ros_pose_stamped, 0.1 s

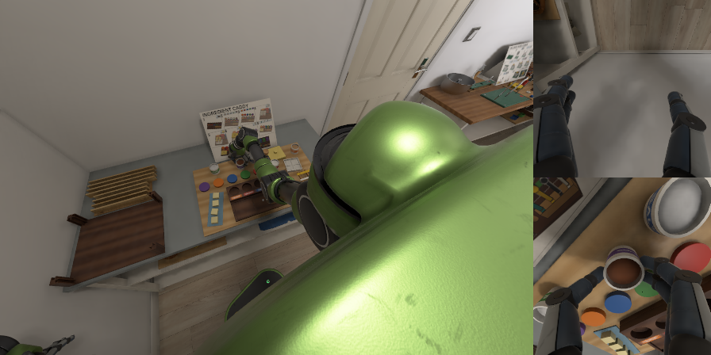R 673 -412 55, -1 0 -100, -86 -52 1, 44, tips 0 -30 145, 12 32 147, -12 31 147. L 407 529 84, 11 8 -99, -86 50 -6, 126, tips 0 75 145, 12 -74 147, -12 -74 147. Base. Head -45 55. Camera 86 -51 871, 40 -40 -82, -70 -71 0
right_pose: {position: {x: 0.6734, y: -0.4119, z: 0.0547}, orientation: {x: 0.871, y: -0.491, z: -0.002, w: 0.002}}
right_gripper: {position: 0.0440}
right_thumb: {thumb_x: 0.0000, thumb_y: -0.0298, thumb_z: 0.1449}
right_index: {index_x: 0.0115, index_y: 0.0316, index_z: 0.1466}
right_middle: {middle_x: -0.0115, middle_y: 0.0311, middle_z: 0.1465}
left_pose: {position: {x: 0.4070, y: 0.5295, z: 0.0840}, orientation: {x: -0.500, y: 0.864, z: 0.007, w: 0.069}}
left_gripper: {position: 0.1261}
left_thumb: {thumb_x: 0.0000, thumb_y: 0.0752, thumb_z: 0.1454}
left_index: {index_x: 0.0115, index_y: -0.0741, index_z: 0.1465}
left_middle: {middle_x: -0.0115, middle_y: -0.0741, middle_z: 0.1465}
base: {forward: 0.0000, left: 0.0000, turn_left: 0.000}
head: {pan: -0.780, tilt: 0.964}

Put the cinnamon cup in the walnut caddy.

right_pose: {position: {x: 0.6702, y: -0.4134, z: 0.0687}, orientation: {x: 0.867, y: -0.499, z: -0.002, w: 0.002}}
right_gripper: {position: 0.0292}
right_thumb: {thumb_x: 0.0000, thumb_y: -0.0148, thumb_z: 0.1408}
right_index: {index_x: 0.0115, index_y: 0.0167, index_z: 0.1436}
right_middle: {middle_x: -0.0115, middle_y: 0.0171, middle_z: 0.1436}
left_pose: {position: {x: 0.4067, y: 0.5293, z: 0.0842}, orientation: {x: -0.500, y: 0.864, z: 0.007, w: 0.069}}
